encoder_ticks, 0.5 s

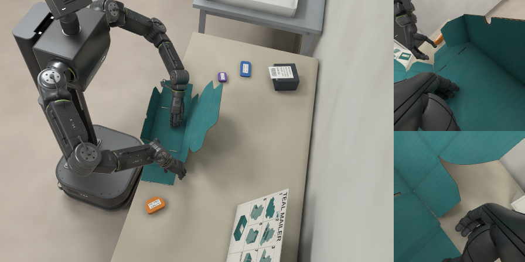R joints 77 47 -108 94 58 -41 42, 532 -202 836, -16 -6 -98, 92 35 -18, 44, tips 13 11 105, 17 68 105, 3 68 106, -10 68 102, -24 70 92. L joints 30 39 -55 102 67 -55 -34, 432 75 814, 1 -4 -100, -24 97 -4, 81, tips 13 8 103, 18 -89 104, 2 -88 106, -10 -90 102, -24 -88 86. Torso joints 763. Base. Camera 795 -928 2373, -13 52 -84, 95 32 6
2926,2587,817,3119,2709,1576,2531,44,13,11,105,17,68,105,3,68,106,-10,68,102,-24,70,92,2390,2494,1420,3210,2810,1427,1665,81,13,8,103,18,-89,104,2,-88,106,-10,-90,102,-24,-88,86,763,0,0,2048

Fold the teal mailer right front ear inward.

2891,2608,811,3152,2636,1587,2590,44,13,11,105,17,68,105,3,68,106,-10,68,102,-24,70,92,2376,2503,1429,3209,2830,1451,1644,80,13,6,103,18,-89,105,4,-89,105,-10,-90,102,-23,-88,86,764,0,0,2048
